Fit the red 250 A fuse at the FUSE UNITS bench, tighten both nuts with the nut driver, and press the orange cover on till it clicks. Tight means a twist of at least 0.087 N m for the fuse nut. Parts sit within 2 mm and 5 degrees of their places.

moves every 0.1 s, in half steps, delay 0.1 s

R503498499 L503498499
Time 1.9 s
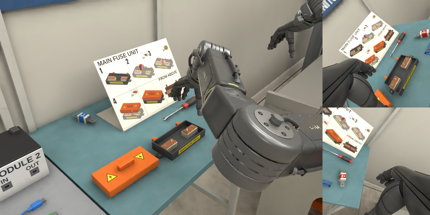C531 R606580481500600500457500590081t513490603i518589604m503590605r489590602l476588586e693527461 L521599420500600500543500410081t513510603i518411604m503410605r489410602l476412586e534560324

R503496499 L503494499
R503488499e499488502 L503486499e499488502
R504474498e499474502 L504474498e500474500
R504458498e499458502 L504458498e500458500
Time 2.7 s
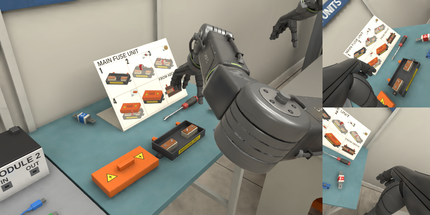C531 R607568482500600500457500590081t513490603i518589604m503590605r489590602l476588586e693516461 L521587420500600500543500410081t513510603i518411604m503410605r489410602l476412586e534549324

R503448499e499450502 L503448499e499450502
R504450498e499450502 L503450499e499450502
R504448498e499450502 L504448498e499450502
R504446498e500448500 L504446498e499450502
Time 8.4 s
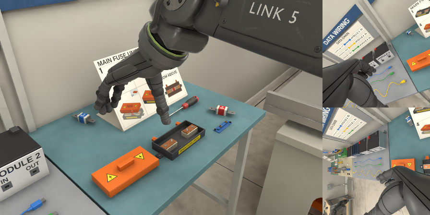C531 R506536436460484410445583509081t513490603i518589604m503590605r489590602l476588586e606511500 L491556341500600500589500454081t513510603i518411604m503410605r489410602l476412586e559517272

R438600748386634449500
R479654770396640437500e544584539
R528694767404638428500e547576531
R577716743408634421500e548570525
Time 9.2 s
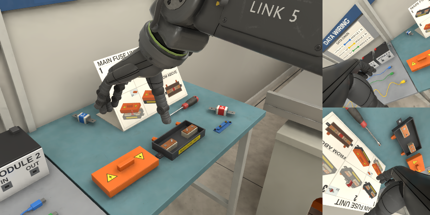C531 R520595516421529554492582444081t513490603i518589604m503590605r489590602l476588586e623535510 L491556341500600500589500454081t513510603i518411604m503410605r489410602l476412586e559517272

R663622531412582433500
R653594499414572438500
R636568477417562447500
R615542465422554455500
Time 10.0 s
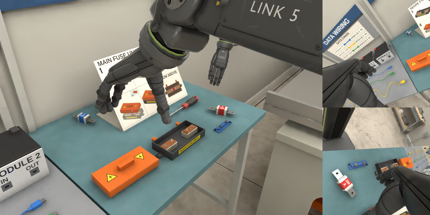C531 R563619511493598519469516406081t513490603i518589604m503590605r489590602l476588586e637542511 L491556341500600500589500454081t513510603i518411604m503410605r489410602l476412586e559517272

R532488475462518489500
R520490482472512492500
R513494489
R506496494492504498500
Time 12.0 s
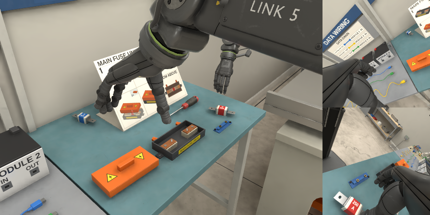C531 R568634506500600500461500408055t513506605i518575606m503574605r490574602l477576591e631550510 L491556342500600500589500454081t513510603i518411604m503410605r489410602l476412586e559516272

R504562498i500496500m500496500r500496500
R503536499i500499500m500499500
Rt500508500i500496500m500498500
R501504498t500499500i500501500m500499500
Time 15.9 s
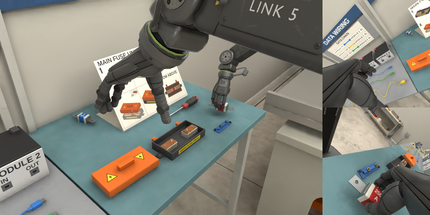C531 R566646505500600501455501411027t513518604i518558606m503558605r489557603l477553592e628556509 L491556342500600500589500454081t513510603i518411604m503410605r489410602l476412586e559516272

R445428441499562502500e523454509
R437438434499570502500
R435444433497572501500
R441452439497564501500e482460503
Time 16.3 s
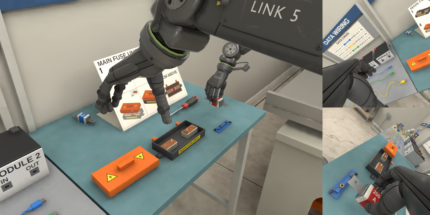C531 R556635495501600501424501435027t513518604i518558606m503558605r489557603l477553592e631548511 L491556341500600500589500454081t513510603i518411604m503410605r489410602l476412586e559517272

R449462446499556502500e468460502
R456470450499550502500e462468498
R457478448497550501500e468494499 Le497502501
R455484447497552501500e479530496
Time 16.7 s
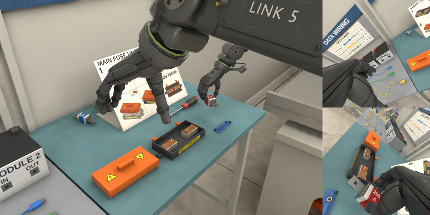C531 R547630485501600501407501463027t513518604i518558606m503558605r489557603l477553592e626542511 L491556341500600500589500454081t513510603i518411604m503410605r489410602l476412586e559517272

R449492448499556502500e475552494
R442500446501564503500e458564488
R436508440502572504500e433568480
R432520435501576505500
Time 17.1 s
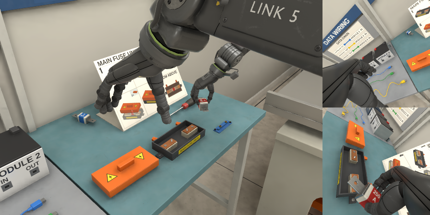C531 R537630475502600500400502498027t513518604i518558606m503558605r489557603l477553592e619552509 L492556341500600500589500454081t513510603i518411604m503410605r489410602l476412586e559517272

R430530434500576504500
R431538432501576503500
R434544432502576501500e382568428
R437550431502574501500e381564414
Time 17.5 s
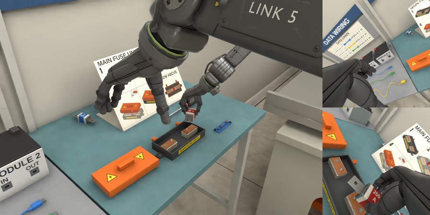C531 R525636464500600499409501542027t513518604i518558606m503558605r489557603l477553592e601565500 L491556341500600500589500454081t513510603i518411604m503410605r489410602l476412586e559517272

R444552438502566501500e398560410
R463552457502546501500e432552426
R483548478500526500500i499488497r501496499e465538450
R497532493
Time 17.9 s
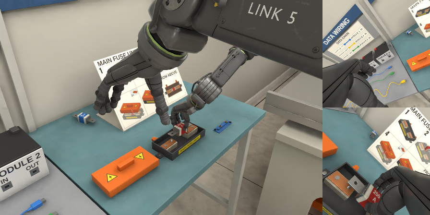C531 R516645455500600500426500567027t513518604i518558606m503558605r489557603l477553592e587574488 L491556341500600500589500454081t513510603i518411604m503410605r489410602l476412586e559517271

hold
hold
hold
hold
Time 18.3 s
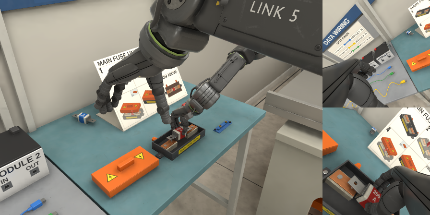C531 R516647455500600499427500568027t513518604i518558606m503558605r490557602l477553592e587575486 L491556341500600500589500454081t513510603i518411604m503410605r489410602l476412586e559517271

R503502499507498497500
R504504500510496495500
R504506500
R504510500
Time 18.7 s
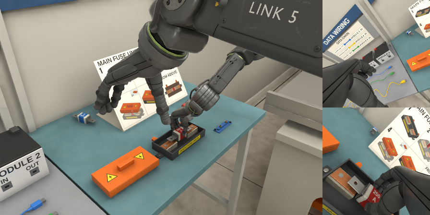C531 R516648455502600504426499567027t513518604i518558606m503558605r490557602l477553592e586575485 L491556341500600500589500454081t513510603i518411604m503410605r489410602l476412586e559517271

R504512500
R503514502
hold
hold
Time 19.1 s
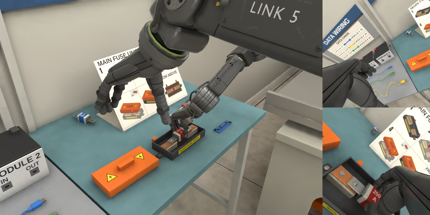C531 R517650455502600504426499567027t513518604i518558606m503557605r490557602l477553592e585576485 L492556341500600500589500454081t513510603i518411604m503410605r489410602l476412586e559517271

hold
hold
R503494502
R502482501
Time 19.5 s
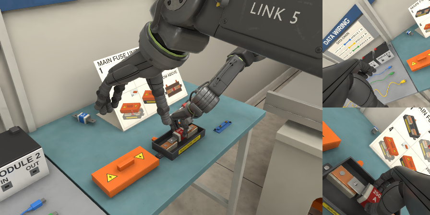C531 R517649455502600504426499567027t513518604i518558606m503557605r490557602l477553592e586576485 L491556341500600500589500454081t513510603i518411604m503410605r489410602l476412586e559517272

R502480501502500501500
hold
hold
hold
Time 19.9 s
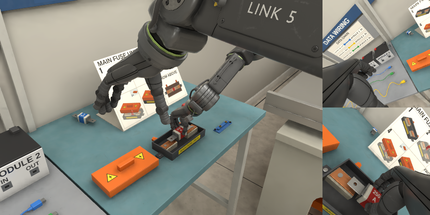C531 R516647455502600505426498567027t513518605i518558606m503558605r490557602l477553592e586575485 L491556341500600500589500454081t513510603i518411604m503410605r489410602l476412586e559517271

hold
hold
hold
R503500502493496503500
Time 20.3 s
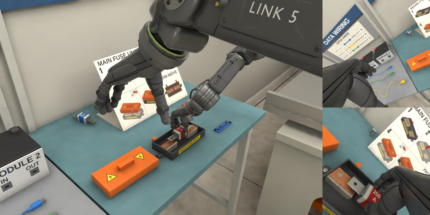C531 R516647455502600505426498567027t513518605i518558606m503558605r490557602l477553592e586575485 L491556341500600500589500454081t513510603i518411604m503410605r489410602l476412586e559517271

R502502504489492507500
R502508504489492507500
R502512504
R503514502
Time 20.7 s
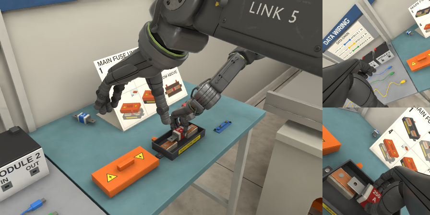C531 R516649455499600499423500564027t513518605i518558606m503558605r490557602l477553592e588575487 L491556341500600500589500454081t513510603i518411604m503410605r489410602l476412586e559517271

R502512501
R503508499
hold
hold
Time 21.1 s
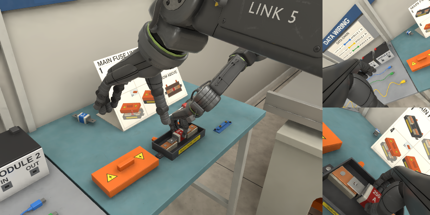C531 R516651455499600499423499564027t513518605i518558606m503558605r490557602l477553592e588576487 L491556341500600500589500454081t513510603i518411604m503410605r489410602l476412586e559517271

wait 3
R503498502
hold
hold
R503500502t500510498i499494498m501498499r500498499
Rt499500500i500499500m500499500r500500501
Rt500499500i500501500m500501500r500501500l500501500
R503496499t500499500i500502500m500502500r500502500l500502500
R503478499t500498500i500502500m500503500r500503499l500503500e494484506
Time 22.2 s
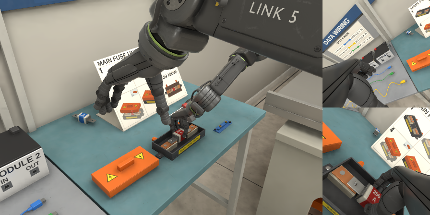C531 R516651456499600499423499564031t513516605i518560606m503559605r490558603l477554592e589576487 L491556341500600500589500454081t513510603i518411604m503410605r489410602l476412586e559517271

R502456501t500498500i500503500m500503500r500503500l500504500
R502440501t500493500i500509500m500508500r500510500l500512500
R502440501t500495500i500507500r500508500l500513500
R502458501t500497500
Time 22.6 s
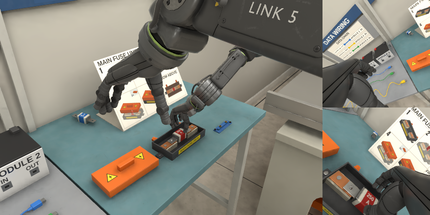C531 R516642456498600499423499564043t513511605i518567606m503566605r490566603l477565592e588572489 L491556341500600500589500454081t513510603i518411604m503410605r489410602l476412586e559517271

R503480502
hold
hold
hold
Ri500501500m500499500
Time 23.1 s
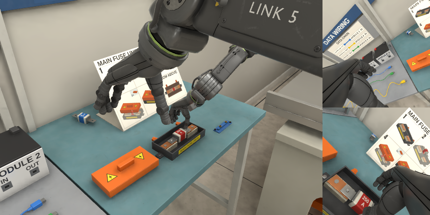C531 R516640456499600499423499564045t513510605i518568606m503568605r490568602l477569592e589571490 L491556341500600500589500454081t513510603i518411604m503410605r489410602l476412586e559517271

Rt500495500i499506500m500491496r500495498l500499500
Rt500488500i497514500m501475482r500480490l502486499
Rt500482499i496518498m501471466r501467471l505468486
Rt500484498i496514497m501480464r502473459l506465467
Ri498508498r502487465l503480462
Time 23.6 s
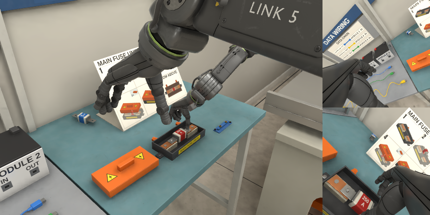C531 R516640456499600499423499564053t513496605i514584605m504539579r491540583l480544585e589571490 L491556341500600500589500454081t513510603i518411604m503410605r489410602l476412586e559517271

Rm501499491r500498482l501495475
Rm501500496r500500495l500502491
Rm500500498r500500499l501500498
Rr500500499l500500498
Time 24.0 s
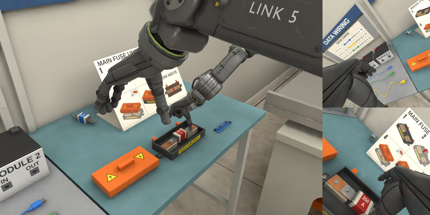C531 R516640456499600499423499564060t513490603i513589604m505536562r492533556l482533552e589571490 L491556341500600500589500454081t513510603i518411604m503410605r489410602l476412586e559517271

hold
Rt500501501i500499500l500500498
R515500507498498499500t500512502i499494502
R531502514498492499500t500517501i499489501
R559504526500482500500i500485501
R584508539501474498500t500510500e573480554
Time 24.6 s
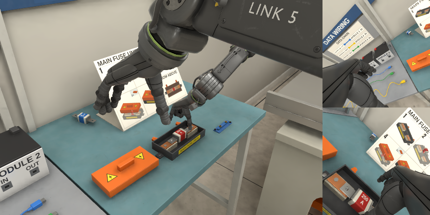C531 R519640457499600499421500562043t513503605i512580606m505536562r491533555l482533550e593570493 L491556341500600500589500454081t513510603i518411604m503410605r489410602l476412586e559517271

R604510549501470498500t500510500i500490500e592474560
R612510554501466498500t500514500i500488500e606468560
R617512554500466500500t500513500i500488500e618468553
R617512554500464500500t500509500i500488500
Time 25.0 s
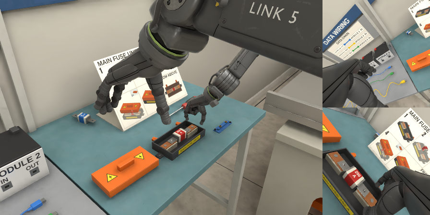C531 R536642465499600500411500546022t513516605i513565606m505536562r491533555l482533550e610565504 L491556341500600500589500454081t513510603i518411604m503410605r489410602l476412586e559517271

R615514553499466497500t500502499i500495499
R609516552499466497500t501507498i501491498m500500498r500501498l500500498
R586526540499474497500t500499500i500499500m500501500r500501500l500501500
R554538523500484500500t500503500i500496500
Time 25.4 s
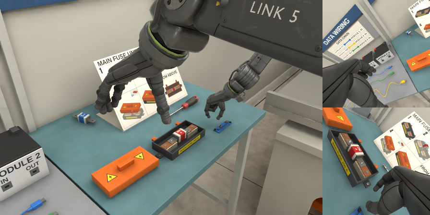C531 R555644475500600500404500527009t513524603i513555604m505536561r491534554l482533549e631560508 L491556341500600500589500454081t513510603i518411604m503410605r489410602l476412586e559517271

R524538510t500506499i500493499m500500498r500500498l500500499
R508524502t500500501i500499500m500500501r500500501l501500500
Rt500498501i500503501
Rl500500501
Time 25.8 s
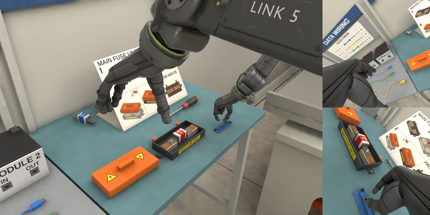C531 R560650477500600500403500522006t513526604i513552605m505536561r491534555l482533549e632562508 L491556341500600500589500454081t513510603i518411604m503410605r489410602l476412586e559517272

hold
hold
R502512501500498500500
R502526501
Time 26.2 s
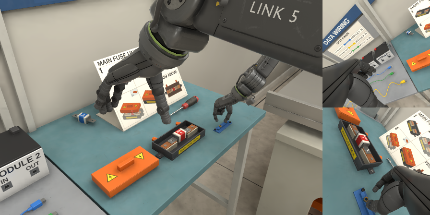C531 R560650477500600500403500522010t513523605i513556606m505537563r491534556l482533550e632562508 L492556341500600500589500454081t513510603i518411604m503410605r489410602l476412586e559517272

R502534501
R502534501e484516495
R503522499
R503510499
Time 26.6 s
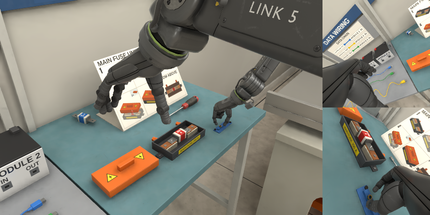C531 R560656477500600500402500521010t513523605i513556606m505537563r491534556l482533550e630565507 L491556341500600500589500454081t513510603i518411604m503410605r489410602l476412586e559517272

hold
Rt500504500i500496500
Rt500506500i500494500
Rt500506500i500494500
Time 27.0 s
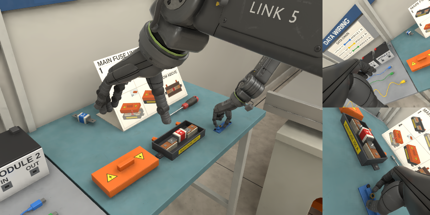C531 R560657477500600500402500521008t513525605i513554606m505537563r491534556l482533550e630565507 L491556341500600500589500454081t513510603i518411604m503410605r489410602l476412586e559517272

Rt500505500i501494500
Rt500505500i501494500
Rt500502499i500497499
Rt501507497i501493497m500500499r500500499l501500499
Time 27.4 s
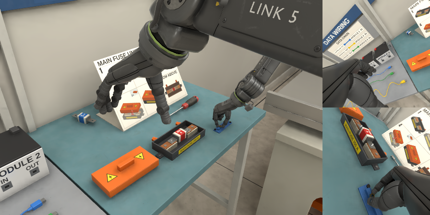C531 R560656477500600500402500521001t513529605i514549607m505537563r491534556l482533550e630565507 L491556341500600500589500454081t513510603i518411604m503410605r489410602l476412586e559517272

Rt501511496i502489495m500500497r500500497l501500498
Rt501513495i502487495
Rt501512496m500500497l501500498
Rm500500497r500500498l500500498
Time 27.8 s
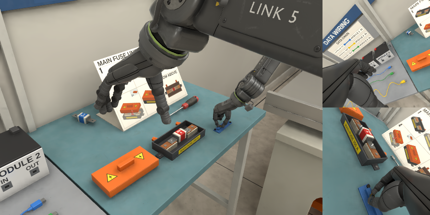C531 R560657477500600500402500521000t513531604i514548605m505537560r492534553l482533548e630565507 L491556341500600500589500454081t513510603i518411604m503410605r489410602l476412586e559517272

Rr500500498
Rm500500497r500500498l500500498
hold
Rm500500498r500500498l500501498
Rm500500498r500500498
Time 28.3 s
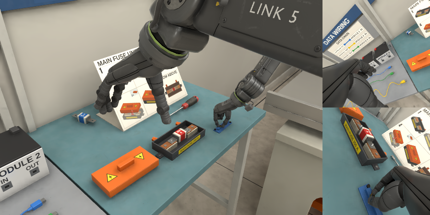C531 R560657477500600500402500521000t513530604i513548605m505537555r492534550l482534545e630565507 L491556341500600500589500454081t513510603i518411604m503410605r489410602l476412586e559517272

hold
R503490499m500500498r500501498l500501498
R503470499
R489448495500506500500
R467432489500516500500
